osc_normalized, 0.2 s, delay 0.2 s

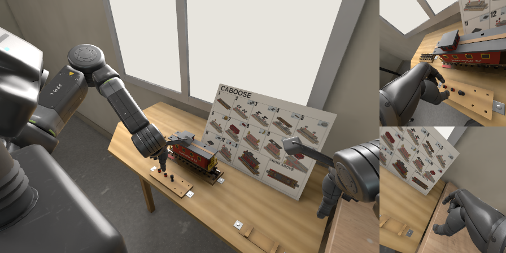R 444 -327 197, 0 0 -100, 100 0 0, 41, tips 15 8 124, 15 85 125, 7 43 74, -10 40 66, -22 39 60. L 378 136 73, 0 0 -100, -72 -70 -1, 12, tips 15 -28 124, 15 -66 125, 6 -43 74, -10 -40 66, -21 -39 60. Base. Camera 57 -278 586, 62 54 -56, 64 -77 -3

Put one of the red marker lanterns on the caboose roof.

[0.000, 0.000, 0.000, 0.000, 0.000, 0.000, 0.14, 0.000, 0.000, 0.000, 0.000, 0.000, 0.000, 0.000, 0.000, 0.000, 0.000, 0.000, 0.000, 0.000, 0.000, 0.000, 0.002, 0.000, -0.025, 0.000, 0.000, 0.000, 0.74, 0.000, 0.000, 0.000, 0.000, 0.000, 0.000, 0.000, 0.000, 0.000, 0.000, 0.000, 0.000, 0.000, 0.000, 0.000, 0.000, 0.000, 0.000]
